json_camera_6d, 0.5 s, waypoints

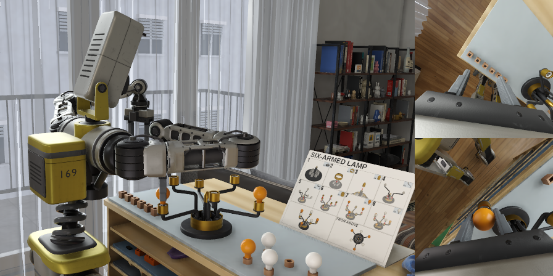R -141 178 1424, -1 98 20, -15 -20 97, 44. L -274 3 1812, -3 98 19, 90 11 -43, 60. Base. Camera 613, 3 -98 -18
{"right": {"position": [-0.141, 0.178, 1.424], "rotation": [-0.989, 0.024, -0.148, -0.150, -0.199, 0.968], "gripper": 0.044}, "left": {"position": [-0.274, 0.003, 1.812], "rotation": [0.443, -0.155, 0.883, 0.896, 0.111, -0.430], "gripper": 0.060}, "base": [0.000, 0.000, 0.000]}

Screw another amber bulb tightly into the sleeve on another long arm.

{"right": {"position": [-0.140, 0.179, 1.425], "rotation": [-0.586, -0.159, 0.795, 0.810, -0.113, 0.575], "gripper": 0.041}, "left": {"position": [-0.274, 0.003, 1.813], "rotation": [0.457, -0.159, 0.875, 0.889, 0.113, -0.444], "gripper": 0.060}, "base": [0.000, 0.000, 0.000]}
